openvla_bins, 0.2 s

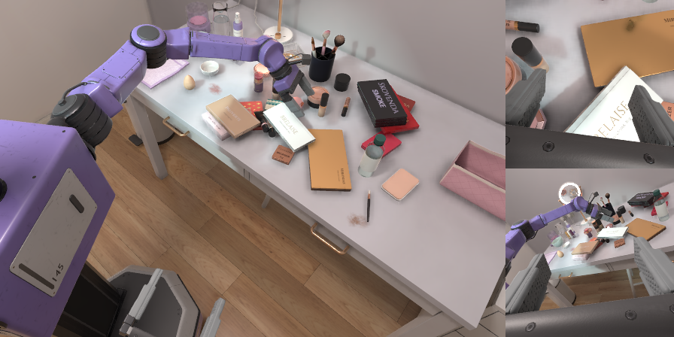R -100 190 516, 32 -72 62, 89 46 8, 94. L 169 -215 1109, 60 63 50, -40 77 -50, 94. Camera 882, 0 -59 -80

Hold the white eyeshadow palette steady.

128 128 128 128 128 128 255 119 135 123 131 142 152 254
